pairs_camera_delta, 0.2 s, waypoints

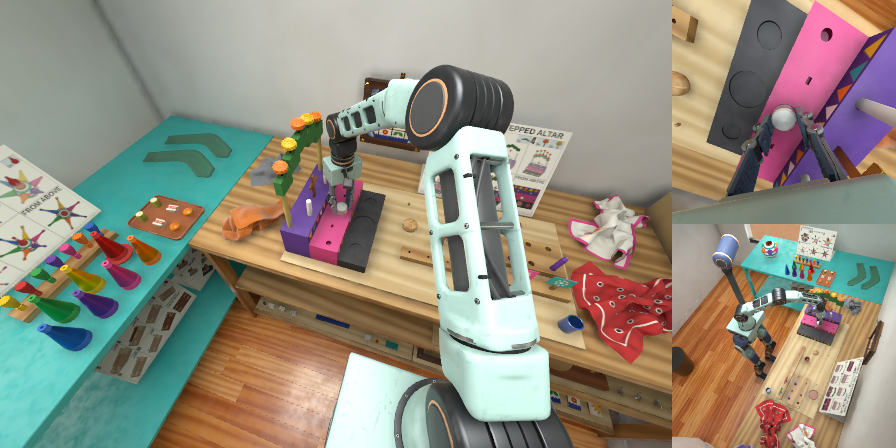R 18 -63 846, 0 62 79, -91 32 -25, 39. Base. Camera 751, 0 -62 -79

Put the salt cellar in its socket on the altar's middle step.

position x=+0 y=+3 z=+4 grip=-5 | base forward=+0 left=+0 turn_left=+0.0
